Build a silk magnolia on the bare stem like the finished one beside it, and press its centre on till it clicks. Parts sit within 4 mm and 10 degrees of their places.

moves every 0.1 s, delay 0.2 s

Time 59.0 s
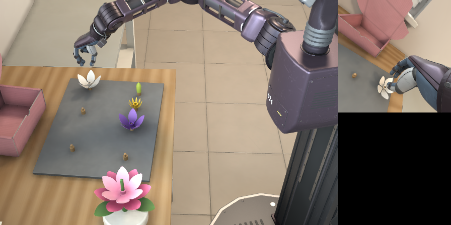C543 R433717543500600499404501530019t513524604i520555606m505555605r492534555l482533550e519659560

R497527511500504501500e495510496
R499519505
R501509500
hold
R501499499
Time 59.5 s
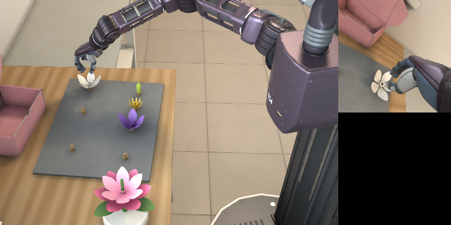C543 R432728548500600499406500534019t513524604i520555606m505555605r492534555l482533550e517664559

hold
hold
R501504499t500502500i500497499m500499500
R502510499t500504499i500496499m500498499r500500498l500500498
R502518499501501500500t500501500i500498500m500499500r500499500l500500499
R502522498t500503500i500498500m500498500r500500499l500500499
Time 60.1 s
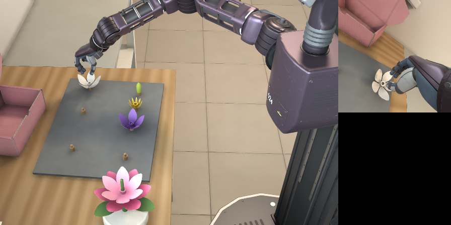C543 R432729548500600500406500534016t513525604i520553605m505554605r492534555l482533550e516664559

R501522498m500499500r500500498l500500498
R501520499t500501500i500499500r500500501l500500501e498513499
R501514500t500499500i500502500
R502509500r500500502
Rt500498501m500501501
